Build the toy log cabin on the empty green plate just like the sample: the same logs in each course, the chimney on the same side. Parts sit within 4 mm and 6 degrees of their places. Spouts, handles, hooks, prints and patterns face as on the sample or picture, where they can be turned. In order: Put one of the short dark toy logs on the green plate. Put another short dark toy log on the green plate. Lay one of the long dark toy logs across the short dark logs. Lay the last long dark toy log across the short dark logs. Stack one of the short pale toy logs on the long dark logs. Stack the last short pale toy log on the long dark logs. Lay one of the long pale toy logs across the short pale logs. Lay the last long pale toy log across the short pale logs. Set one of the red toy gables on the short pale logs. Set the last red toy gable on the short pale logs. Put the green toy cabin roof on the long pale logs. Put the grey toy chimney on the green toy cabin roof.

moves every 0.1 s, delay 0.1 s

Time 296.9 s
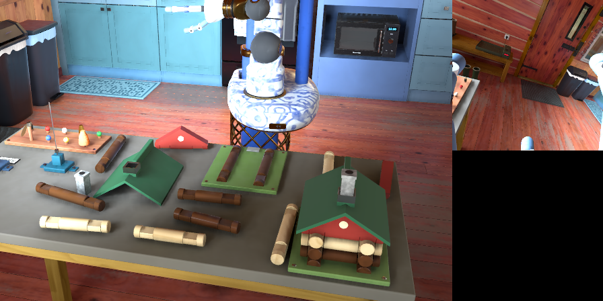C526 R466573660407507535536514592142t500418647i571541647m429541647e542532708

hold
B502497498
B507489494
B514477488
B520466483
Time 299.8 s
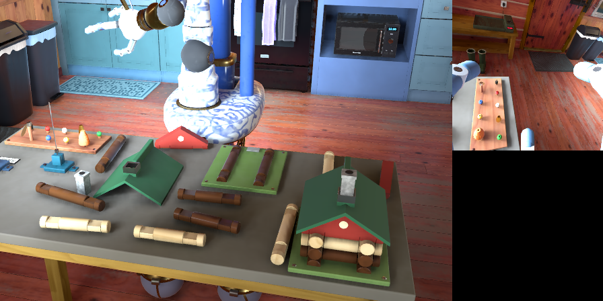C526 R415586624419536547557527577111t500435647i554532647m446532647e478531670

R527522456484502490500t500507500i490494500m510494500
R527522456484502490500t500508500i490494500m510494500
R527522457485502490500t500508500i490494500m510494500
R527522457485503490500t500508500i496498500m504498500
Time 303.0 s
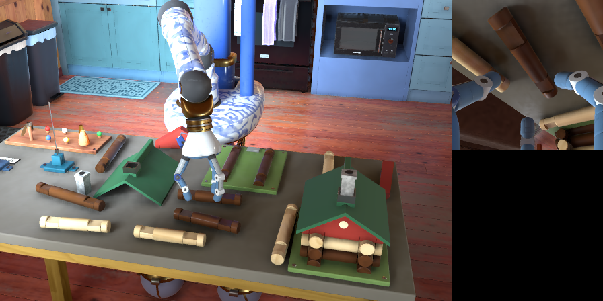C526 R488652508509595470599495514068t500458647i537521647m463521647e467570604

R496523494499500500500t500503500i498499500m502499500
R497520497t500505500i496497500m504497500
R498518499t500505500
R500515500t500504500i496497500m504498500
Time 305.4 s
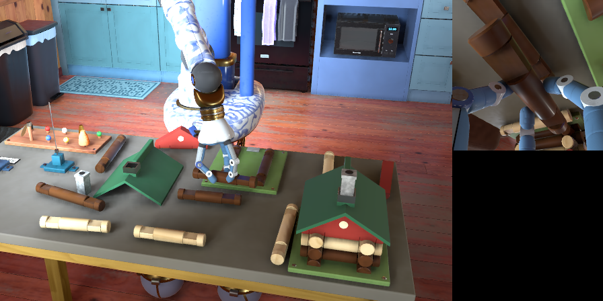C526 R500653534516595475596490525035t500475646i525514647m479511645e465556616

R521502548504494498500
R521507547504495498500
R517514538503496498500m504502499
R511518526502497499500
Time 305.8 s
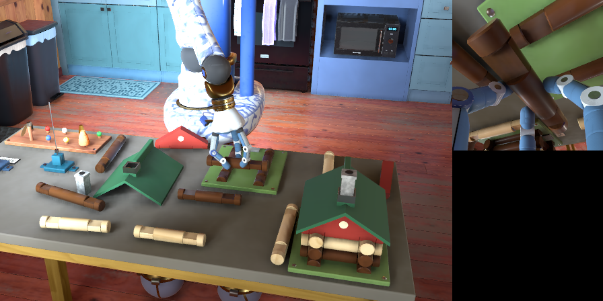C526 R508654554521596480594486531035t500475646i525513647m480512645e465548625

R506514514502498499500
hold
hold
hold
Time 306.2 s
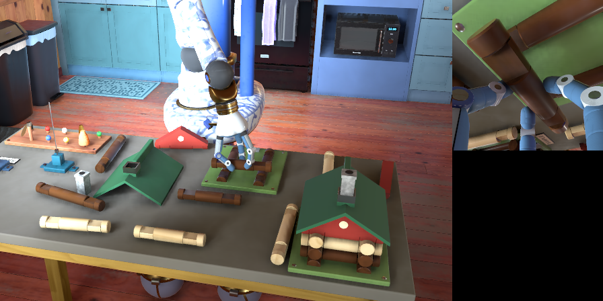C526 R510659559522596482593484533035t500475646i525514647m480512645e466548625

R501503499502501501500
R501506499502502502500m503502500
R501509499502502502500
R500509500
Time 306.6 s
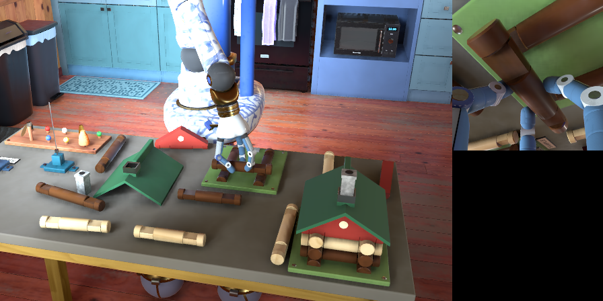C526 R511661559521597484594485531036t500475646i525514647m479512646e467549624

R500510500
R500510500t500503499i493495497m502501499
R500508500t500501500i497498499m501500500
R500504500t500499500i501500500m499500500
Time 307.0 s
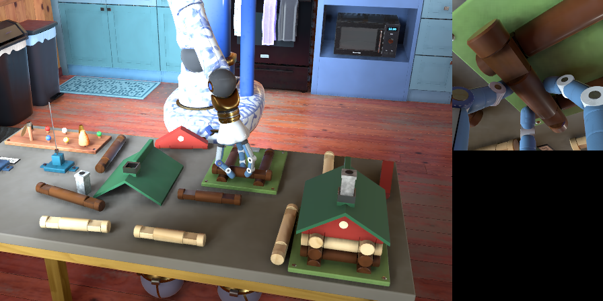C526 R511665559520597484594485531036t500475646i525514647m479512646e467551621

R500502500t500498500i501500500m499501500
Rt500498500i501501500m498502500
Rt500497500i502501500m497502500
Rt500494500i505503500m493504500
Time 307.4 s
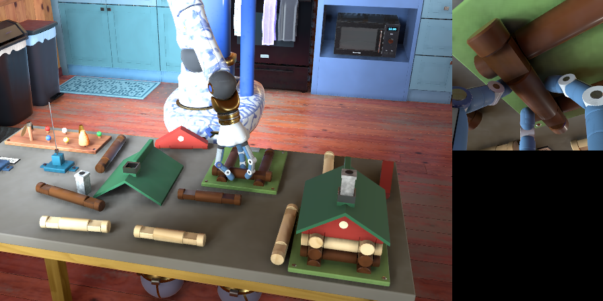C526 R511666558520597484594486531040t500473646i527515647m478513646e468551620

Rt500493500m493504500
Ri502502500
R500497500t500497501m497502501
R499486499
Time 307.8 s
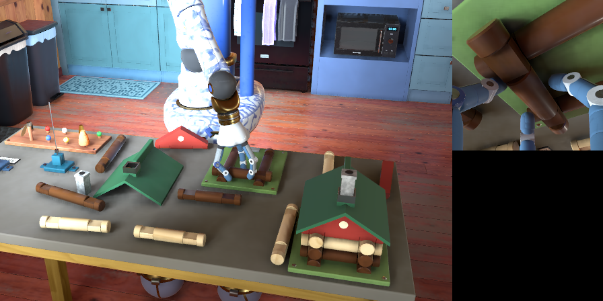C526 R511666559520597484594486531053t500466646i531517647m471517646e468551620

R496475496
R488468487
R479469476499499501500t500497500i502501500m497501500
R472476467t500493500i505503500m494503500
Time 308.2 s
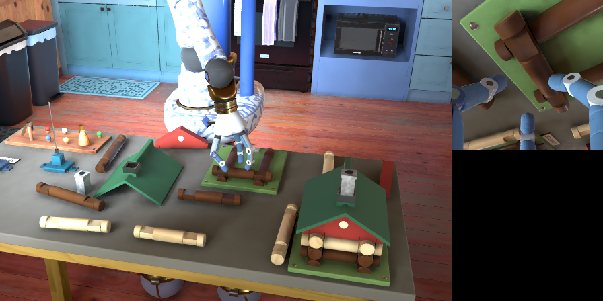C526 R507656555520597484594486531055t500465647i531518647m470518647e466549624

R469486463499499502500
R467499462499499502500
R468508463499499502500
R476518472499499501500
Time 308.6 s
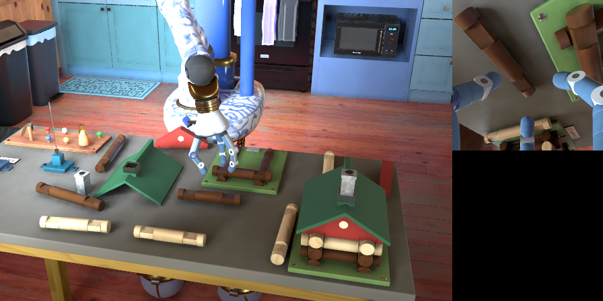C526 R494651540518597484594489533067t500458647i536520647m464520647e461553620

R486522483
R494515493
R498506498
hold
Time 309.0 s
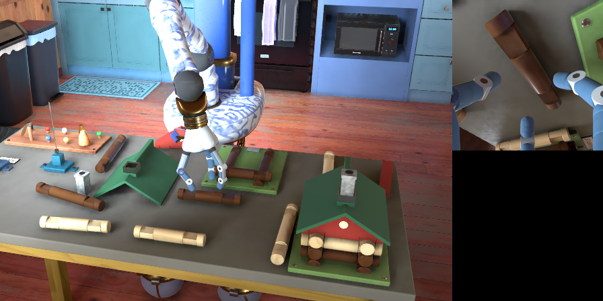C526 R489658533517597483594489533067t500458647i536520647m464521647e457561613

hold
R500508500t500504500i496498500m503498500
R501516501t500505500i495497500m505497500
R501519501t500506500
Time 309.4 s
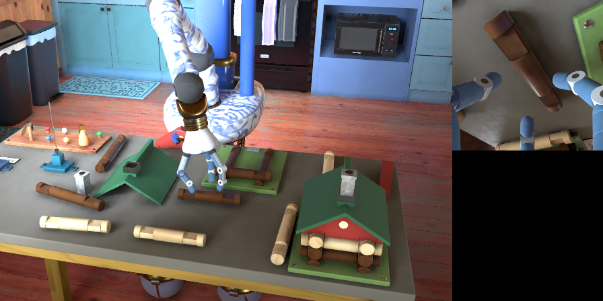C526 R489661533517597483594490533064t500460647i534520647m465520647e457561613

R500517500t500503499i496498499m503498499
R499514500t500507499i492495498m508496498
R500510500t500502499i497499499m503499499
R500506500t500505499i494497499m506497499
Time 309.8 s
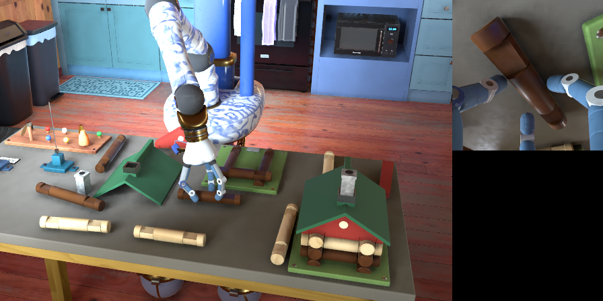C526 R489667533517597483594490533049t500467646i527516646m472516646e457564610

R500504500t500503501i498499501m501499501
Rt500508501i493496501m506496501
Rt500510501m508495501
Rt500500499i499499500m501500500
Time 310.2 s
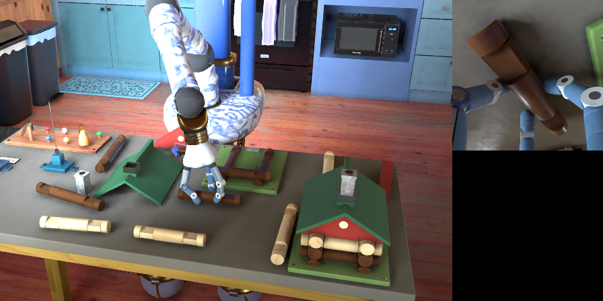C526 R489669533517597483594490533040t500472647i524514647m476514647e457565610

Rt500501498i494496497m503499498
R501499500t500503497i490493495m505499497
R501490501
R502480504i492495496m505501498
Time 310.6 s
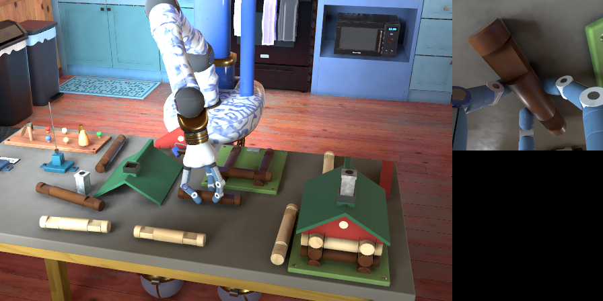C526 R489668533517597483594490533037t500473646i524514647m477512646e457565610

R506472514
R512469525
R517472535m504501499
R521480542501500499500
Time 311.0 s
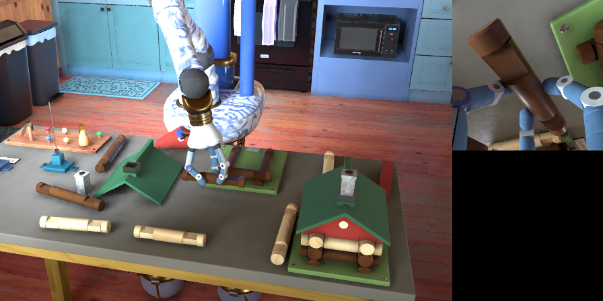C526 R493657540517597482594490533037t500474645i524514646m478512645e459557616

R523488546501500498500
R524493547
R524497548501500498500
R524500548i492494496m505502499
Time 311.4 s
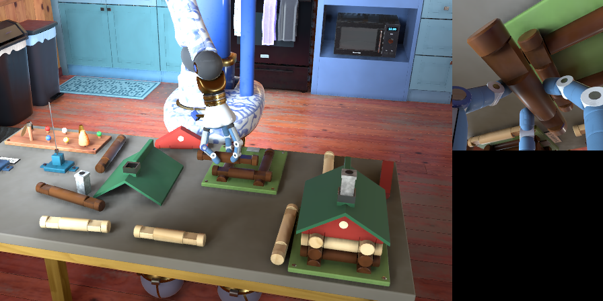C526 R502652559519597482594488533037t500474645i524514646m478512645e463546629

R524502549
R524505548501500498500
R523507547
R522509546
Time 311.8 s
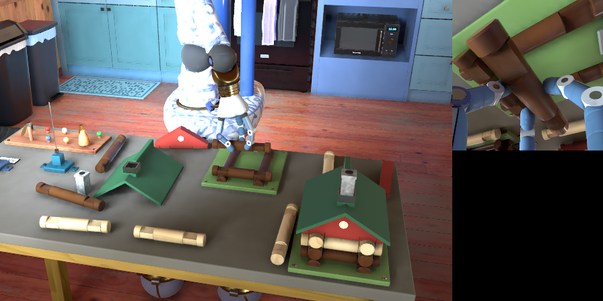C526 R512654580521596482593486533037t500474645i524514646m478513645e469539641

R520512540501499499500
R514513530
R508509516
R503503506501500499500i492495497m503502499
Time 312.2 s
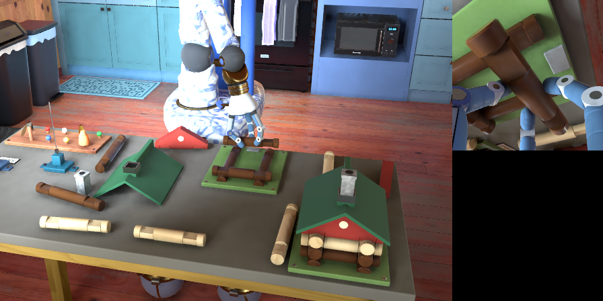C526 R520659595522596483593485533037t500474645i525514646m478513645e474536646

Ri492496498m504498499
hold
R500500500501500500500
R500503499503501501500i492495497
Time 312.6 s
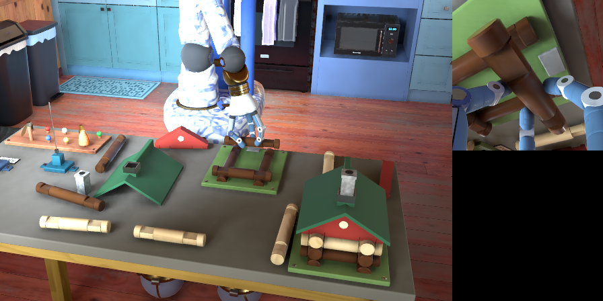C526 R520659595523596484593484533037t500474645i524514646m478511645e474536646

R500506498504502503500m504500499
R500509498503502502500
R500510500501501501500
R499511501i492494497m504501499
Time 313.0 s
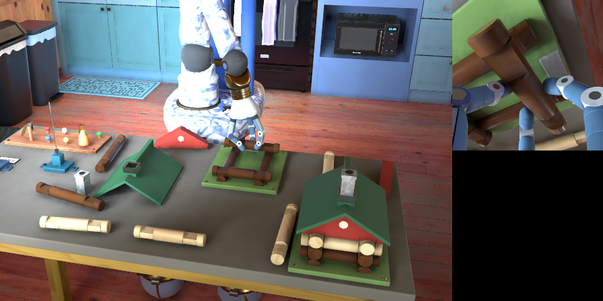C526 R520662595520597488594484530036t500474645i524514646m478511645e475538642

R500510500i494496498m503501499
R500508500t500501500i498499500m501500500
R500505500t500499500i500501500m499500500
Rt500498500i501501500m499501500
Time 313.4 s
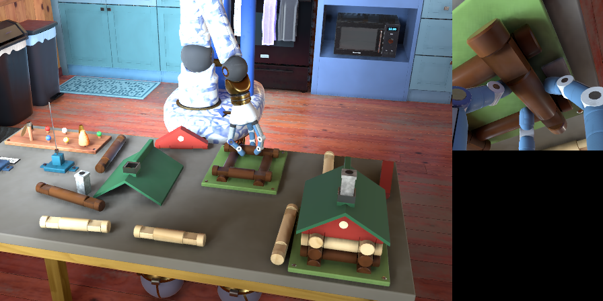C526 R520666595520597487594485530037t500473645i524514646m478511645e476539638

Rt500498500i502501500m498501500
Rt500498500i503502500m498502500
R500501501t500495500i506503500m494504500
Rt500493501i507504501m494505501
Ri508504502
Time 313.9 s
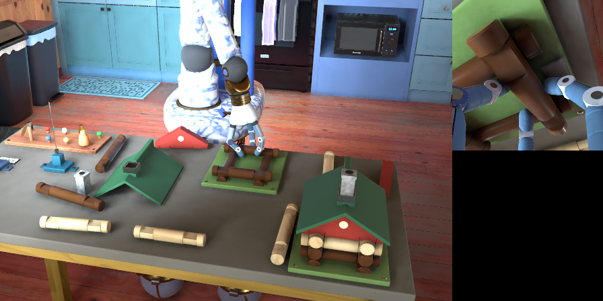C526 R520667595520597487594485530042t500470646i525514645m475513645e476539638

Rt500498501i509505502
Ri510505503
R499498500t500498501i511506503m499501501
R498486500500501500500i512506503
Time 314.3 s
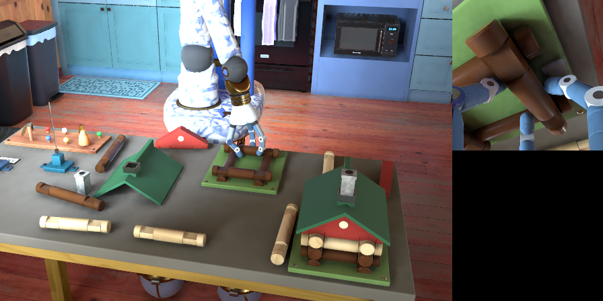C526 R520666595520597487594485530049t500466646i526515645m471516646e476539638

R493474501500503500500i510505502
R479466501501508501500i500499500
R465466502502514501500t500497500i498499499m497502500
R456472503502517501500t500494500i500500499m494504500
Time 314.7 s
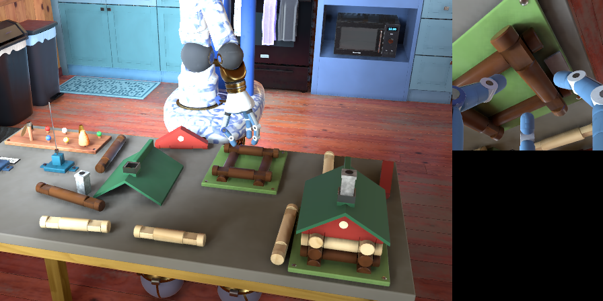C526 R516657595518597487596485525059t500464647i536521648m470517647e474535648

R452478504502519501500
R450484503502520501500
R449488503502520501500
R449490503501520501500
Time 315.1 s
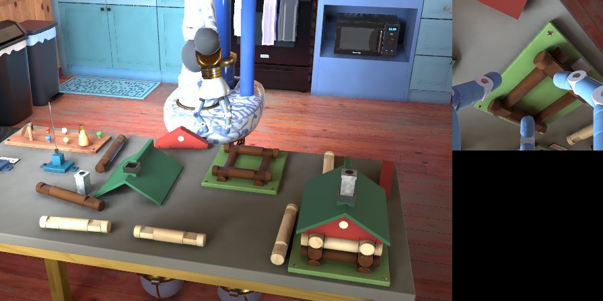C526 R494647596513598485599486495067t500459647i536520647m464521647e479532666

R449492504501520501500
R449494504501520501500
R449496503500519501500
R449497503500519502500
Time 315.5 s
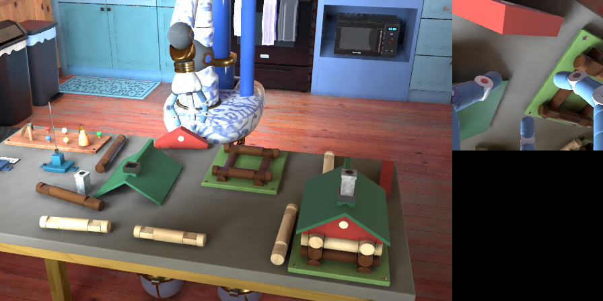C526 R472644598509598482594486467067t500459647i536521647m464521647e482532670

R449499504500520502500
R449501503500521501500
R449502503499520501500
R449504503499520501500
